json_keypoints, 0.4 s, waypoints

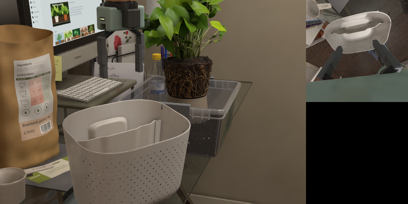R 722 -38 1047, 0 0 -100, -52 -85 0, 80. Camera 359 829 1242, 31 -91 -27, -95 -32 0
{"arm": {"points": [721.9, -37.7, 1166.6, 747.8, 4.6, 1046.5, 695.6, -80.5, 1046.8]}}

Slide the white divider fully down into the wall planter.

{"done": true}
